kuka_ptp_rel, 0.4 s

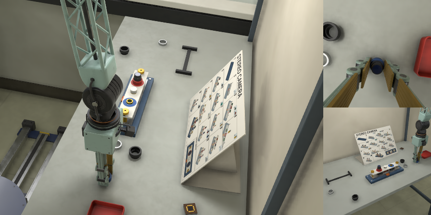R joints 5 45 126 0 9 -6, 640 -53 826, 0 0 -100, 0 -100 0, 37. Torso joints 165. Base. Camera 889 -829 1851, -9 74 -67, 98 19 8

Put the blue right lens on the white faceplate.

PTP_REL {A1 -1.32, A2 -4.78, A3 0.23, A4 -4.78, A5 4.41, A6 0.67}
GRIP(0.7)
